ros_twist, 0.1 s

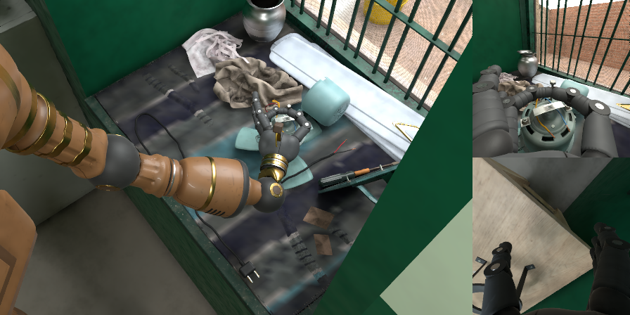R 579 -237 276, 0 0 -100, 0 100 0, 126, tips 0 -75 145, 23 74 147, 0 74 147, -23 74 147. L 487 620 177, 13 99 0, 99 -13 0, 0, tips 0 9 129, 23 -82 143, 0 -5 130, -23 -82 143. Camera 445 -69 1093, -6 51 -86, 99 11 0

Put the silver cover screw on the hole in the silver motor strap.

right_twist: {linear: {x: 0.000, y: 0.000, z: 0.000}, angular: {x: 0.00, y: 0.00, z: 0.00}}
right_gripper: {position: 0.126}
right_thumb: {thumb_x: 0.000, thumb_y: 0.000, thumb_z: 0.000}
right_index: {index_x: 0.000, index_y: 0.000, index_z: 0.000}
right_middle: {middle_x: 0.000, middle_y: 0.000, middle_z: 0.000}
right_ring: {ring_x: 0.000, ring_y: 0.000, ring_z: 0.000}
left_twist: {linear: {x: -0.003, y: 0.000, z: -0.018}, angular: {x: 0.00, y: 0.00, z: 0.00}}
left_gripper: {position: 0.000}
left_thumb: {thumb_x: 0.000, thumb_y: 0.000, thumb_z: 0.000}
left_index: {index_x: 0.000, index_y: 0.000, index_z: 0.000}
left_middle: {middle_x: 0.000, middle_y: 0.000, middle_z: 0.000}
left_ring: {ring_x: 0.000, ring_y: 0.000, ring_z: 0.000}
